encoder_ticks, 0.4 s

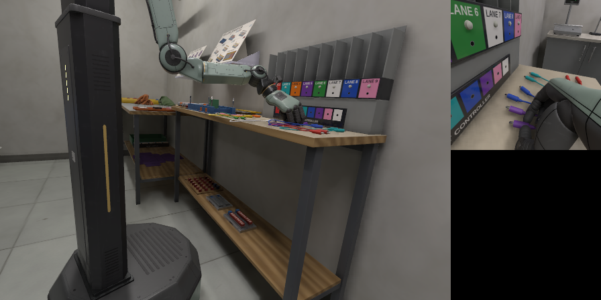R joints 31 7 85 -34 -58 94, 537 -377 849, 48 -14 -86, -28 -96 0, 0, tips 23 41 129, 25 66 131, 8 52 89, -13 48 79. Torso joints 751. Base. Camera -310 -827 934, 69 69 -23, 72 -69 7
2405,2125,3012,1663,1387,3122,0,23,41,129,25,66,131,8,52,89,-13,48,79,751,0,0,2048

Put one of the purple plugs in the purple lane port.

2405,2123,3039,1671,1366,3106,0,23,50,125,27,57,126,8,52,82,-13,48,74,751,0,0,2048
